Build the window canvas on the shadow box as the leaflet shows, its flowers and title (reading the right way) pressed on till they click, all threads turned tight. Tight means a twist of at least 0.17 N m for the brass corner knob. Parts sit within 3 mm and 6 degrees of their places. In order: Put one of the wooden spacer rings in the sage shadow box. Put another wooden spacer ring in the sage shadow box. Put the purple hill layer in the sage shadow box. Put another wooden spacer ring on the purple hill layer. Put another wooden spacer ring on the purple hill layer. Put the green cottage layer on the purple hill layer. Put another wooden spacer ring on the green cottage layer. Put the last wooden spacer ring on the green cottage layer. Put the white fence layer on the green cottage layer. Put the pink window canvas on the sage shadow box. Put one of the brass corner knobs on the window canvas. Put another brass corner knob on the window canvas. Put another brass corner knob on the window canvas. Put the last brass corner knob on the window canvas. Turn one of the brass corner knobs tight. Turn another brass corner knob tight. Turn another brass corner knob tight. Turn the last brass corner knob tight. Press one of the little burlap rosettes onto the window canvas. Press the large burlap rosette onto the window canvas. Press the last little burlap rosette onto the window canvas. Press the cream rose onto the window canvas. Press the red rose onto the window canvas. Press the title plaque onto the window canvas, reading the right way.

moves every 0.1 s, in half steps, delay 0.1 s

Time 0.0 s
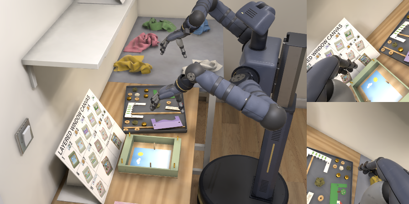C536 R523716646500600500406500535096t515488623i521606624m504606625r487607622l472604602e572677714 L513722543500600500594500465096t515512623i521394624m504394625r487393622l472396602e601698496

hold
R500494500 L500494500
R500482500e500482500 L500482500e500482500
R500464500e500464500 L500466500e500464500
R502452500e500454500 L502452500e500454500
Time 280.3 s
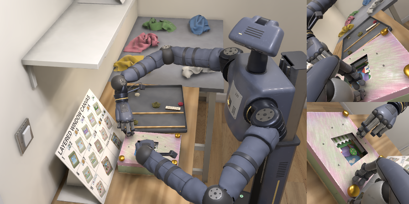C536 R469770566500600500533500406032t515523625i524570625m506571625r490540566l478540559e515716644 L493770521498596527503527404003t515461624i523443626m506444626r490460567l478461560e546727429

R496506498502404500500e463496409
R496506498502408500500
R496504500502418500500
R496504500502450500500
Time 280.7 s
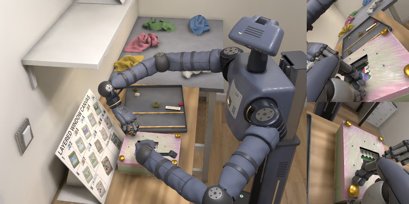C536 R469770565500600499585499447032t515523625i524570625m506571625r490540566l478540559e507716626 L493770521498596527503527404003t515461624i523443626m506444626r490460567l478461560e546726430

R496502500504480500500 Lt499522504
hold
hold
R496504500500502500500t500505500i500495500m500496500
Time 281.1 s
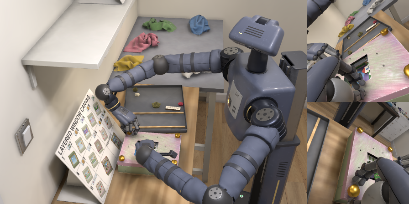C536 R469770565500600500592500461032t515523625i524570625m506571625r490540566l478540559e505716619 L493770521498596527503527404003t515461624i523443626m506444626r490460567l478461560e546726430

Rt500506500
R496504500i500495500m500495500
Rt500505500i500495500m501495500
Rt500500499m501495500
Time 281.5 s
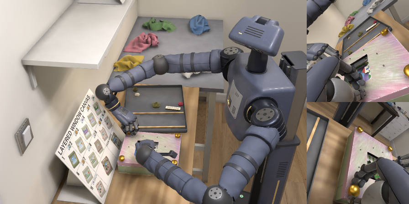C536 R469770565500600500592500460023t515528625i524565625m506566625r490540566l478540559e505716619 L493770521498596527503527404003t515461624i523443626m506444626r490460567l478461560e546726429

R496504500500502500500t500503499i499499500m500500499
R496504500500504500500t501508498i499497499m500499499r500500498l501500499
R496502500500512498500t501511497i499496498r500500497l501500497
R496502498500540498500m500497499e509498537
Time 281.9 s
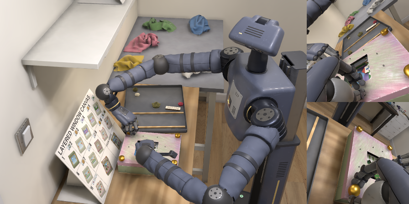C536 R469771565499600500591500458020t515529624i524564626m506564625r490540565l479540559e505716620 L493770521498596527503527404002t515461624i523443626m506444626r490460567l478461560e546726429

R498502498500570500500t501510498i499494499m499496499r500500497
R498502500500588500500t501510498i499494499r500500497l500500498
R498502500498596500500m500497499l500500498e535502591
R496502498498596500500t502511497r500500497l500501498
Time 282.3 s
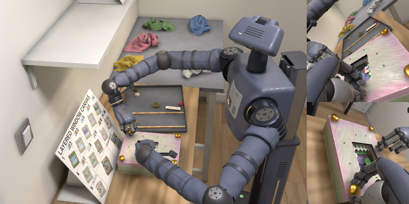C536 R469771566500600500558501418018t514530624i524563626m506563625r491540561l479540555e509717632 L493770521498596527503527404003t515461624i523443626m506444626r490460567l478461560e546726429

R496502498498594500500l500501498
R496502498498590500500t503511497r500500497l500501498
R496502498498584500500
R496502498498576498500r499501498l500501498e521474536
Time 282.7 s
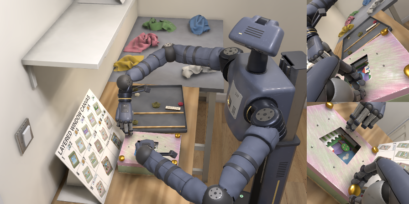C536 R469771566499600500494500400018t514530624i524563626m506563625r491540558l479541553e517715648 L493770521498596527503527404003t515461624i523443626m506444626r490460567l478461560e546727429

R496502498500570498500 Lt499522503
R496502498500564500500
R496502498500562500500r500502499
R496502498500564500500
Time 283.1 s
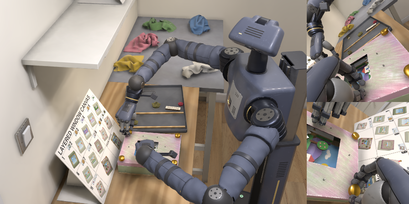C536 R469771566499600500447500415018t514530624i524563626m506563625r490541557l478542551e521710654 L493770521498596527503527404003t515461624i523443626m506444626r490460567l478461560e546727429

R494502498500568500500
R494502498500574498500
R494502498500582498500
R494502498500590500500
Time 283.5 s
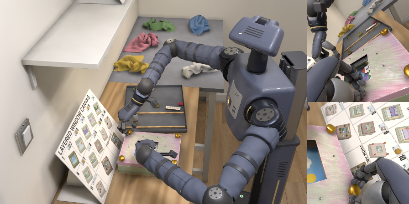C536 R470771566500600500412500452018t514530624i524563626m506563625r490543556l478542551e520711653 L493770521498596527503527404003t515462624i523443626m506444626r490460567l478461560e546727429

R494502498502596500500e462516439
R494502498502594500500
R494502498502582500500
R494502500502552498500
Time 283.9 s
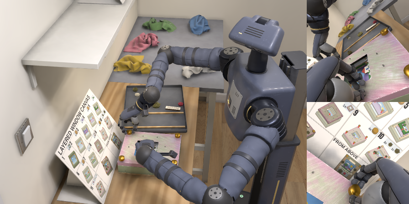C536 R470771566499600499401500516018t514530624i524563626m506563625r490543556l478542551e514715642 L493770521498596527502527404003t515462624i523443626m506444626r490460567l478461560e546726430

R494502500t505511497
hold
hold
Rt502506499i499497499m500498500
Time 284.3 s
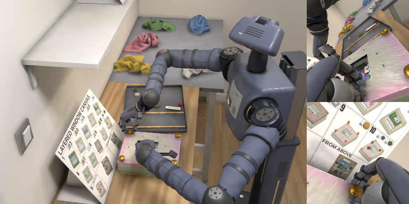C536 R470771566500600499405500531018t514530624i524563626m506563625r490543556l478542551e511717637 L493770522498596527502527404003t515462624i523443626m506444626r490460567l478461560e546726430

Rt499500500i500499500m500501500
R494500500502496500500t499499500i500501500m500502500
R496500500502488500500t500498500i500503500m500503500
R496500500502458498500t500497500i500505500m500504500e514486533
R496502500500426498500t501496500i500507500m500504500r500499502l500499501
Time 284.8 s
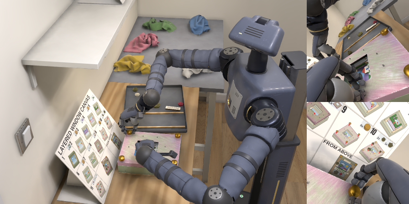C536 R469770565499600500404499527022t513527625i524564626m506565625r490543556l478542551e512717638 L493770521498596527503527404003t515461624i523443626m506444626r490460567l478461560e546726429

R496502502500408498500i500505500m500504500r500499504l500499503e537478569
R498502502500404500500t501498500l500499503
R496502500500408500500r500499506l501499506
R496502500500416500500t501500500
